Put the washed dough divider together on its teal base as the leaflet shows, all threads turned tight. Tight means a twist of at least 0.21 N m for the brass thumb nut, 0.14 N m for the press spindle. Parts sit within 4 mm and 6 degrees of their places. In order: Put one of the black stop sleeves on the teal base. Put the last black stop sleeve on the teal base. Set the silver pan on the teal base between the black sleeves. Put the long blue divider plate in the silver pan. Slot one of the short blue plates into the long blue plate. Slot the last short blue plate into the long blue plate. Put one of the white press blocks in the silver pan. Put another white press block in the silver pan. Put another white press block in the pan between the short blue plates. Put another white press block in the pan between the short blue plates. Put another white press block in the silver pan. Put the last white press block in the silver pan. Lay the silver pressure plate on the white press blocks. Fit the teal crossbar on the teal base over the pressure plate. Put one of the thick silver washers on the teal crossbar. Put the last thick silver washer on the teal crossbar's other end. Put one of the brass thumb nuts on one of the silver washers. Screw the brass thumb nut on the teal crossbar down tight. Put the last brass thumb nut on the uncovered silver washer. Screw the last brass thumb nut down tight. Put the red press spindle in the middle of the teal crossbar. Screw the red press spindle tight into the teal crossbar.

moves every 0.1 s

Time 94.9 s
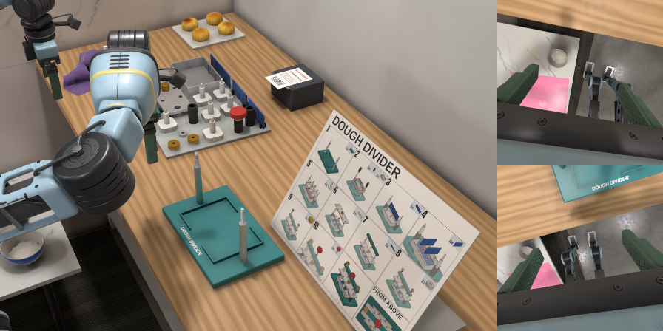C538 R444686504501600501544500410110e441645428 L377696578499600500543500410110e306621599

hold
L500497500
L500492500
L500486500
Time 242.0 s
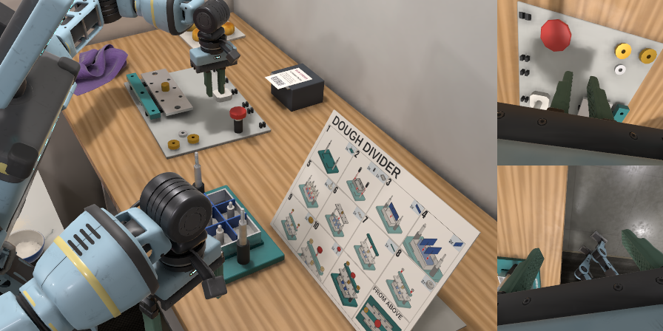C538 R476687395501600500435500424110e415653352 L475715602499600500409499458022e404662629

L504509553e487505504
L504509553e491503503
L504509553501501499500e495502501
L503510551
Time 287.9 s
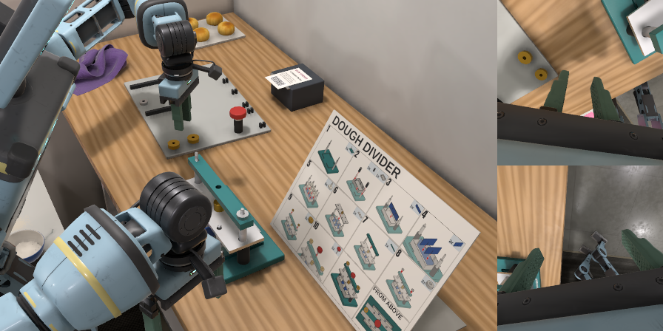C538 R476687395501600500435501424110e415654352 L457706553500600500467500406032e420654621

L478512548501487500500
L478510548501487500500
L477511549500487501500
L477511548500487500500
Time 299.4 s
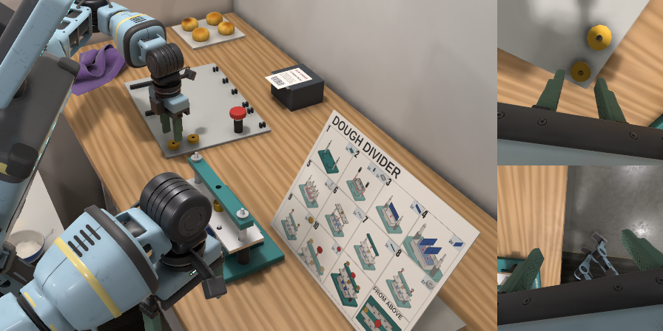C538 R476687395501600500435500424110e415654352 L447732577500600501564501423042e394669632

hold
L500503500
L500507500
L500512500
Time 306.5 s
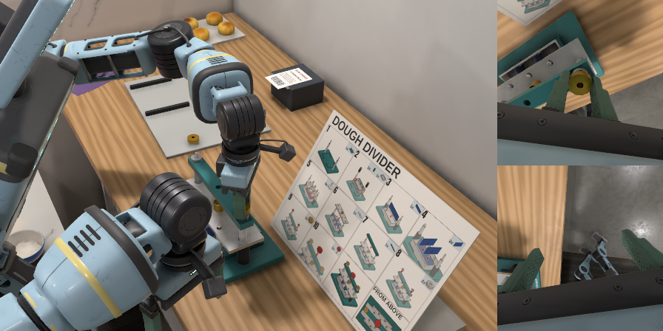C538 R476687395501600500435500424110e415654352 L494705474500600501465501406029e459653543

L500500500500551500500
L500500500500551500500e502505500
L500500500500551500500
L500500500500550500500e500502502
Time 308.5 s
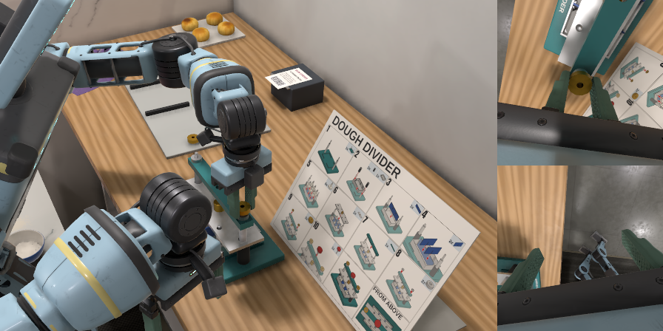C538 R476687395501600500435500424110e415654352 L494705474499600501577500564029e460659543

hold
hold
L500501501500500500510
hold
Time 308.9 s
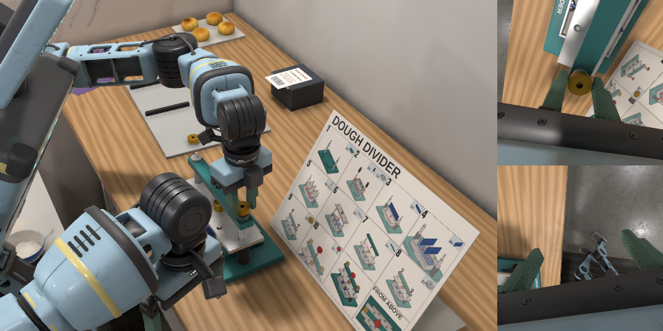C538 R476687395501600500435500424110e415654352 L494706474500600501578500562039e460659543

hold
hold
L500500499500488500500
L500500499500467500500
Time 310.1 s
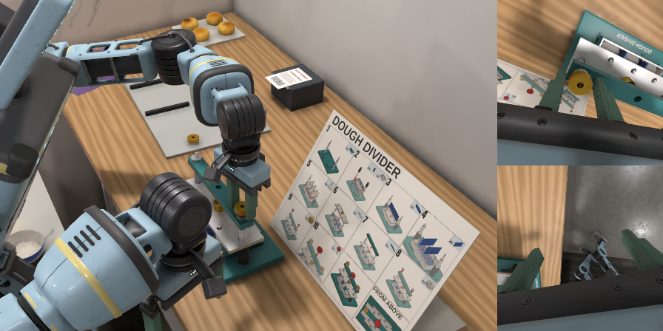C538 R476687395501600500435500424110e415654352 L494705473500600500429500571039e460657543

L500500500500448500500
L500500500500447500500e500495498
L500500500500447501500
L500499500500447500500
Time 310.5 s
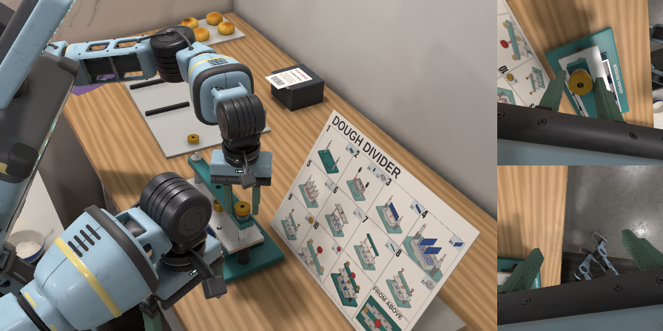C538 R476687395501600500435500424110e415654352 L494705473500600500400500510039e460656543

L500500500500447500500e500496499
L500500500500448500500
L500500500500448500500
L500500500500448501500e499495499
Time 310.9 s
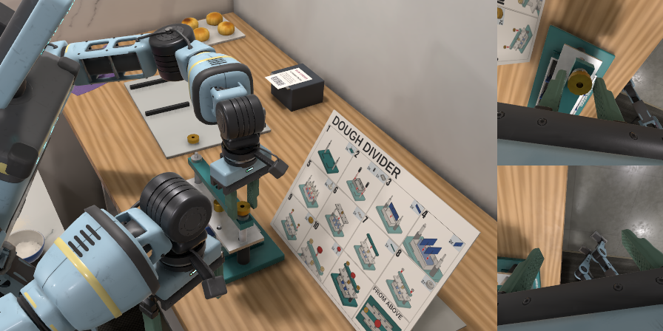C538 R476687395501600500435500424110e415654352 L494705473500600501430501429039e460654543

L500500500500447501500
L500500500500448500500
Re500502500 L500502500500448500500e499495500
L501499500500448500500
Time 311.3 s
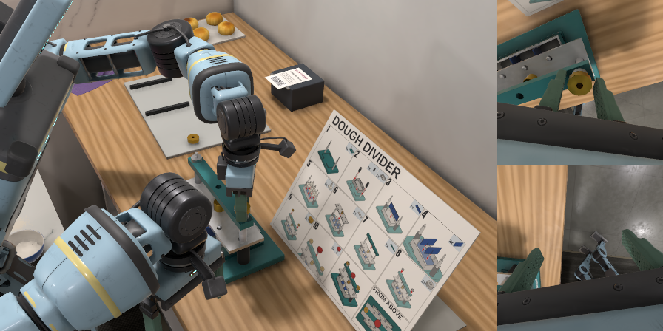C538 R476687395501600500435500424110e415654352 L494706473500600501500501400039e459652542

L500499500500448500500
L500499500500447500500e498493500
L500500500500447500500
L500500500500447500500
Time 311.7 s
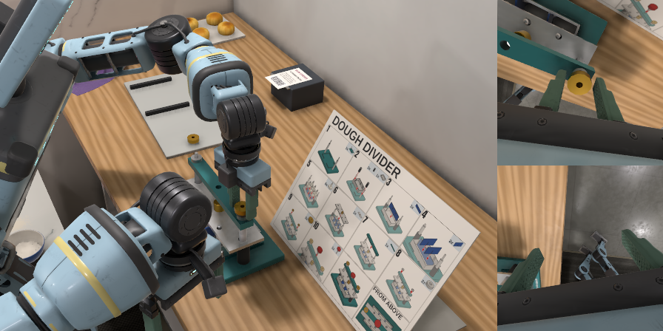C538 R476687395501600500435500424110e415654352 L494705474500600501571501429039e459650542

L499500500500448500500e498494500
L500500500500447500500
L500500500500459500500
L500499500500480500500
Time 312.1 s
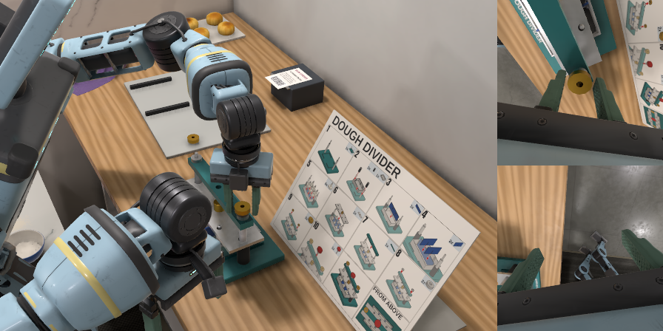C538 R476687395501600500435500424110e415654352 L494705474500600501599500487039e458648542

L500500500
hold
hold
L500500500500501500461
hold
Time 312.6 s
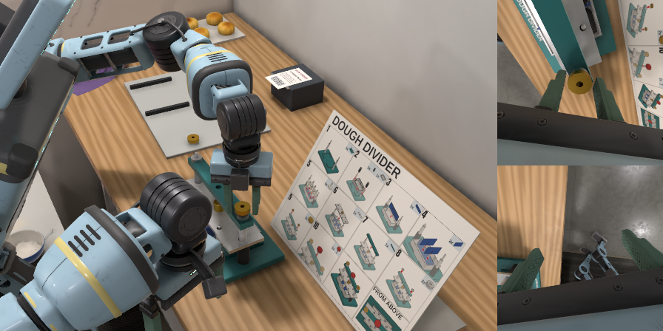C538 R476687395501600500435500424110e415654352 L494705474500600501599501488033e458648542

hold
hold
hold
hold
L500500500500511500500e499498501
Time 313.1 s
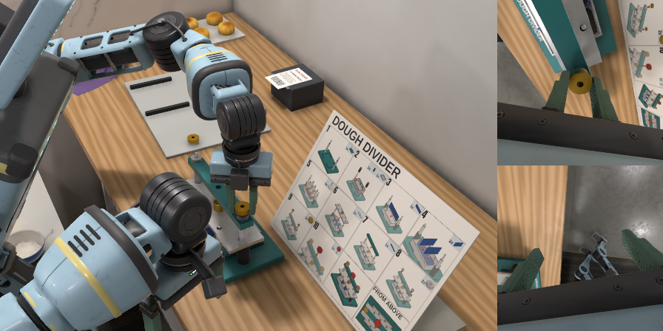C538 R476687395501600500435500424110e415654352 L494705474499600501599501486029e458648542

L500500500500532500500
L500500500500547500500
L500500500500552500500e501505502
L500500500500553500500
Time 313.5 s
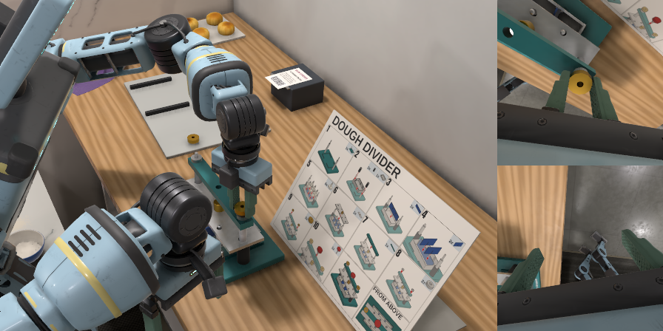C538 R476687395501600500435500424110e415654352 L494705474500600501568501426029e458649542

L500500500500553500500
L500500500500552500500e501504501
L500500500500552500500
L500500500500552500500
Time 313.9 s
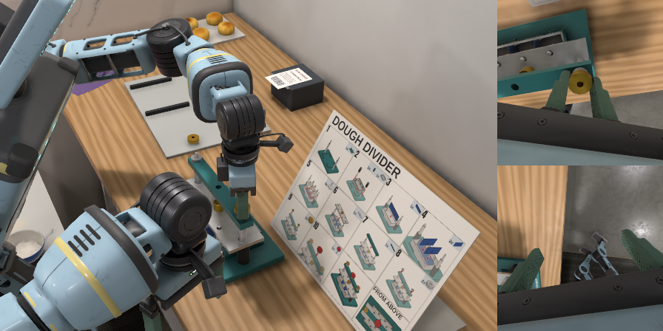C538 R476687395501600500435500424110e415654352 L494705474500600501496501400029e459651542

L500500500500552500500e501504501
L500500500500553500500
L500500500500553500500
L500500500500552500500e502505501
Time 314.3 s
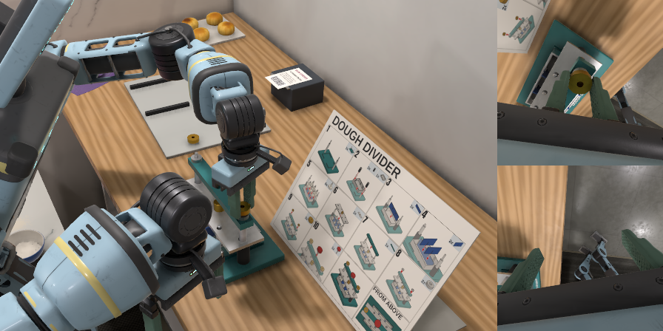C538 R476687395501600500435500424110e415654352 L494705474500600501427501432029e460654543

L500500500500552501500
L500500500500553500500e501502499
L500500500499553500500
L500500500500553501500
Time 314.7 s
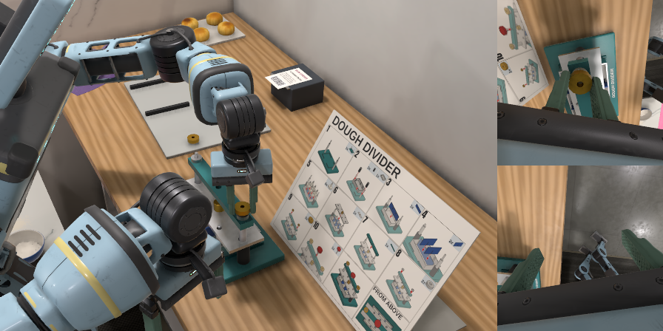C538 R476687395501600500435500424110e415654352 L494705474500600501400500504029e460655543

L500500500500552500500e500502501
L500500500499552500500
L500500500500553500500
L500500500500553500500e500504501
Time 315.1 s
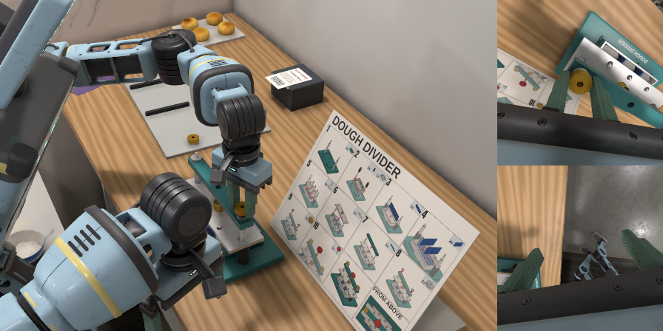C538 R476687395501600500435500424110e415654352 L494705474500600501432499573029e460657543

L500500500500553500500
L500500500500552500500e500501500
L500500500500552500500
L500500500500552500500
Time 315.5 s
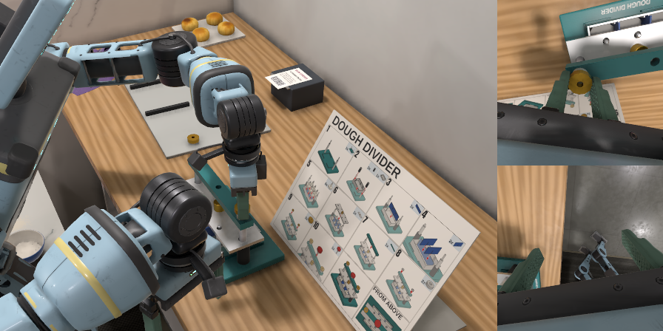C538 R476687395501600500435500424110e415654352 L494705473500600501503499600029e460658543

L500501500500553501500e500503499
L500501500500553500500
L500501500500552500500
L500501501500541501500e500501500
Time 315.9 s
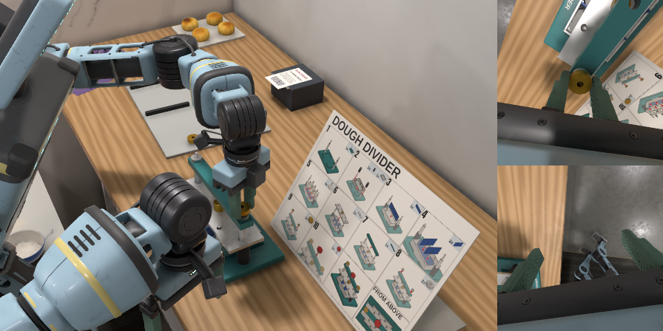C538 R476687395501600500435500424110e415654352 L494705473500600501571500570029e460660542

L500501501500521500500
hold
hold
hold
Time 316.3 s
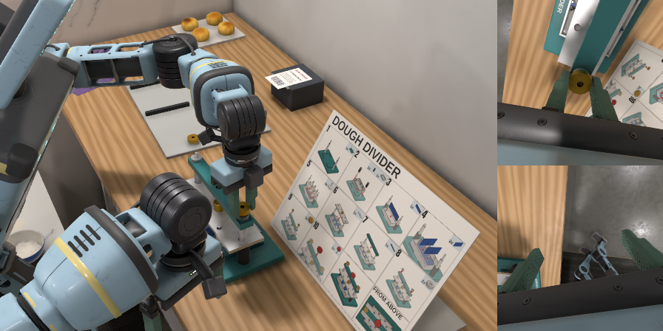C538 R476687395501600500435500424110e415654352 L494705473500600501578500562029e460659542

L500500501500500500510
hold
L500500500
hold
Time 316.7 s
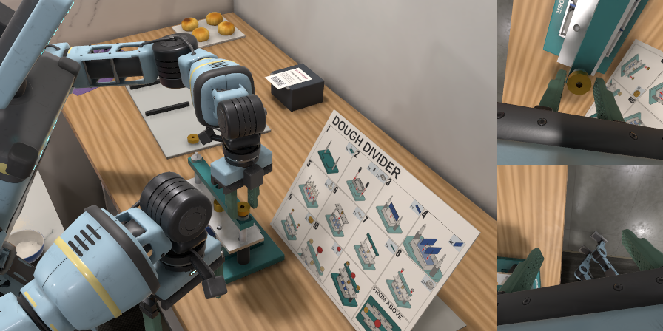C538 R476687395501600500435500424110e415654352 L494705474500600501579500562039e460659543

L500500499500488500500
L500500500500467500500
L500500500500452500500e500496499
L500500500500448500500
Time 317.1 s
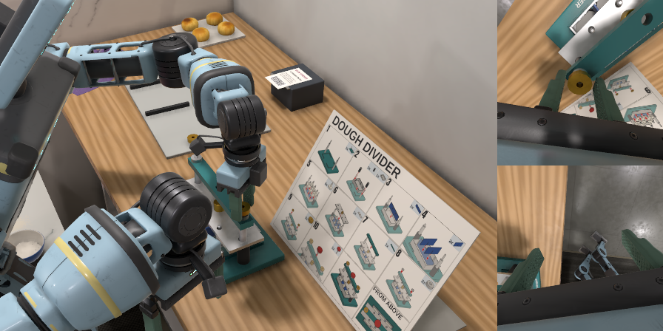C538 R476687395501600500435500424110e415654352 L494705474500600501538499592039e460659543

L500499499500447500500
L500500500500447500500e500498500
L500500500500447500500
L500500500500448500500
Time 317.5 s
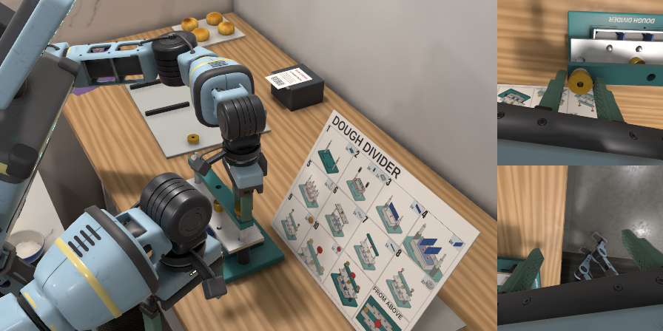C538 R476687395501600500435500424110e415654352 L494705473500600501461499592039e460658543

L500500500500448500500e499495501
L500500500500447500500
L500500500500447500500
L500501500500448500500e500499500
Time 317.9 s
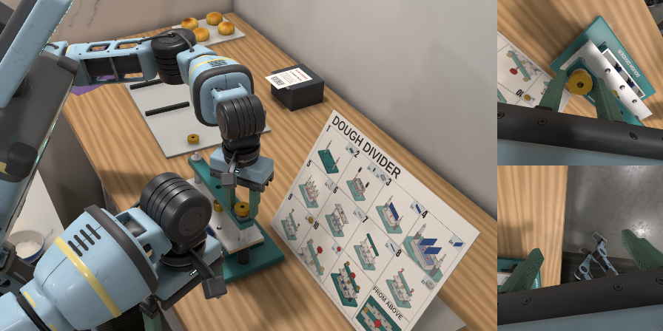C538 R476687395501600500435500424110e415654352 L494706473500600500408500538039e460657543

L500500500500448500500
L500499500500447500500e500495498
L500500500500447501500
L500500500500447501500e499495500
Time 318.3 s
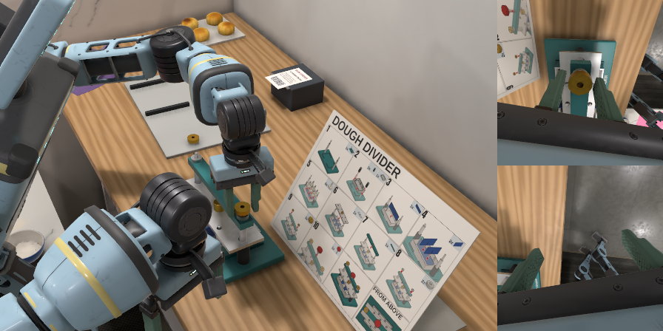C538 R476687395501600500435500424110e415654352 L494706473500600501408500462039e460655543

L500500500500448500500
L500500500500448500500
L500501500500448500500e500496500
L500500500500447500500
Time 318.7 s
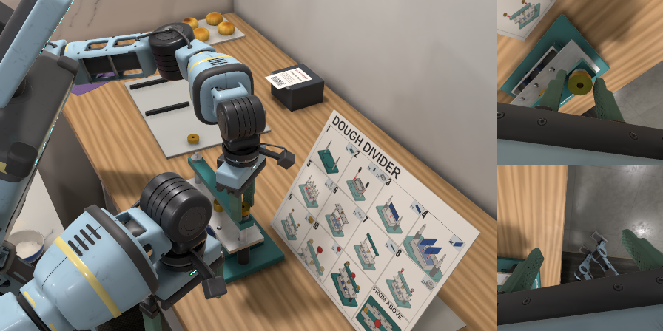C538 R476687395501600500435500424110e415654352 L494705473500600501461501408039e460654543

Re500500500 L500499500500447500500e498493499
L500501500500447501500
L500499499500448500500
L500499500500448500500e498492500
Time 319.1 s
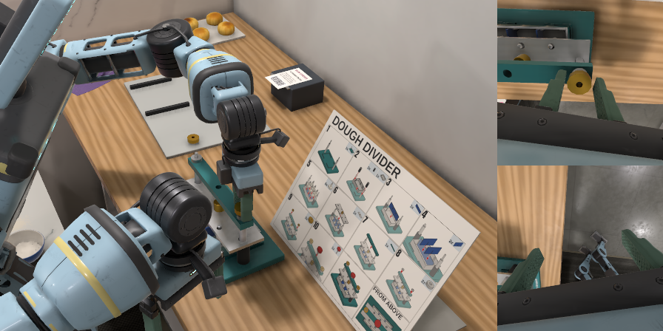C538 R476687395501600500435500424110e415654352 L494705473500600501538501407039e459652542

L500501500500448500500
L500500500500447500500
L499501500500447500500e498494500
L500499500500447500500
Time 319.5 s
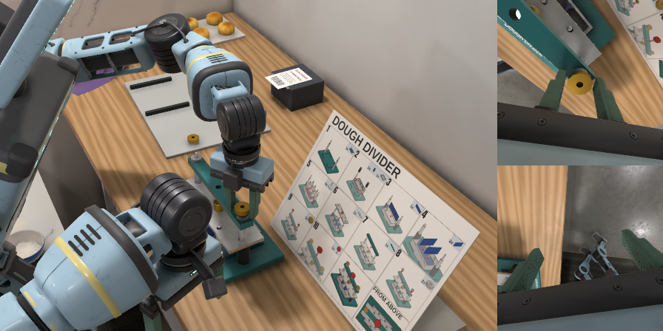C538 R476687395501600500435500424110e415654352 L494706474500600501592501461039e458649542

L500499500500459500500
L500499499500480500500
L500501500500495500500
hold
hold
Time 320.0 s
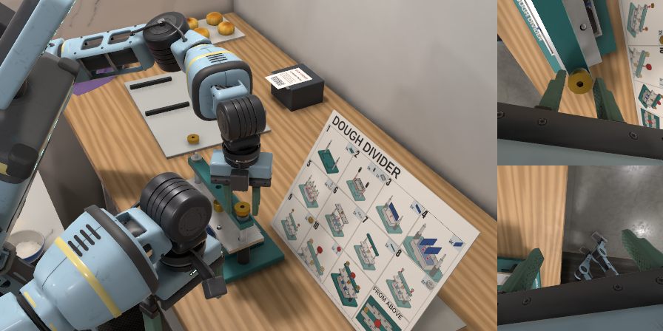C538 R476687395501600500435500424110e415654352 L494706473500600501599500488039e458648542

L500500500500500500461
hold
hold
hold
